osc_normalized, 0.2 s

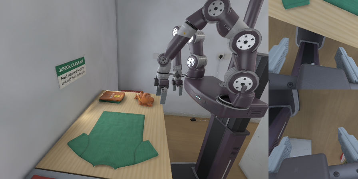R 87 -352 162, -15 -1 -99, 15 -99 -2, 94. L 344 25 301, 1 0 -100, 0 -100 0, 94. Base. Camera 537 689 647, -5 -91 -40, -100 5 2

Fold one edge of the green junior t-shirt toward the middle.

[0.002, 0.002, 0.000, 0.000, 0.000, 0.000, -1.00, 0.003, 0.002, -0.001, 0.000, 0.000, 0.000, -1.00, 0.226, 0.008, -0.110]
